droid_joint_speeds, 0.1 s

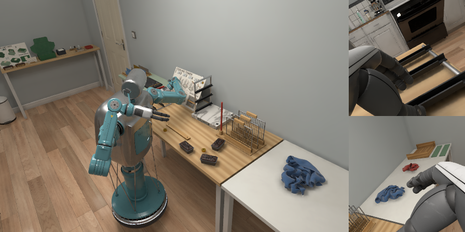R joints 105 62 -23 131 89 -91 113, 419 -196 1249, 35 80 -49, 92 -39 1, 96, tips 15 -12 123, 21 106 124, 4 106 125. L joints 58 51 109 71 -113 -102 110, -56 643 836, -39 -6 -92, 47 84 -25, 39, tips 15 -20 124, 21 -74 125, 4 -74 125. Torso joints 194. Base. Camera 952 -1103 1871, -38 76 -52, 91 40 -8

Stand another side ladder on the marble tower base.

[0.01, 0.00, 0.00, 0.00, 0.00, -0.01, 0.01, 0.00, 0.000, 0.000, 0.000, 0.000, 0.000, 0.000, 0.000, 0.000, 0.000, -0.01, 0.01, 0.01, -0.01, 0.00, 0.00, 0.00, 0.60, 0.000, 0.000, 0.000, 0.000, 0.000, 0.000, 0.000, 0.000, 0.000, 0.000, 0.000, 0.000, 0.00]
